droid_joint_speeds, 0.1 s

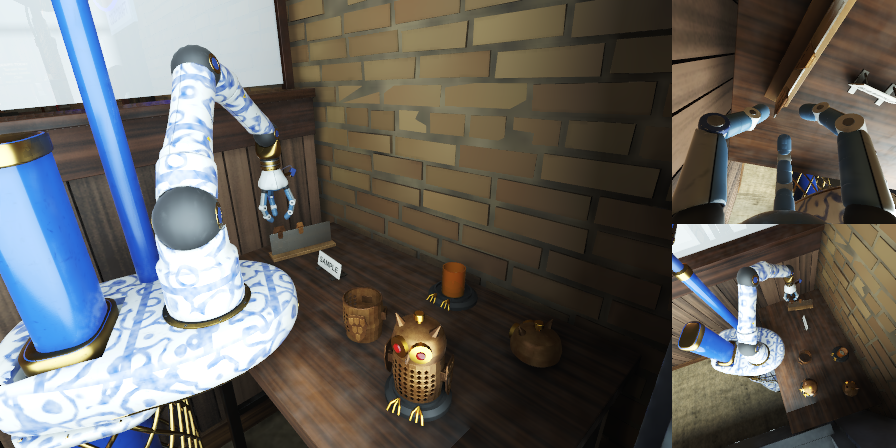R joints -81 40 -20 92 17 51 137, 258 469 146, 0 0 -100, 13 -99 0, 40, tips 0 -28 147, 24 14 147, -24 14 147. Torso joints 580. Base. Camera 145 -647 561, 24 89 -38, 96 -29 -7

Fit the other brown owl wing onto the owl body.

[-0.01, 0.03, 0.01, 0.01, 0.01, -0.04, 0.01, 0.72, 0.000, 0.000, 0.000, 0.000, 0.000, 0.000, 0.000, 0.000, 0.000, 0.000, 0.000, 0.000, 0.00]
